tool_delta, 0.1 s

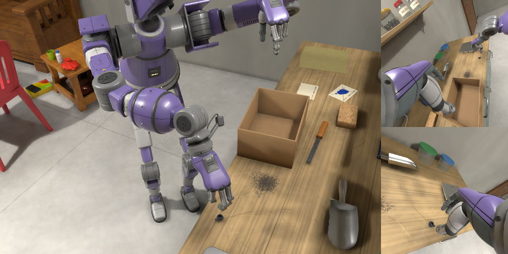R 21 756 594, -1 100 0, 45 1 -89, 40, tips 15 19 124, 24 75 125, 6 74 125, -10 40 66. L 196 510 951, 0 100 0, -30 0 96, 47, tips 15 -5 124, 15 -89 126, 6 -44 75, -10 -41 66. Camera 854, -5 65 76, 100 7 0

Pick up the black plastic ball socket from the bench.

R501503517499500500501t500500500i500500500m500499500r500500500 L500500500500500500501t500500500i500500500m500500500r500500500
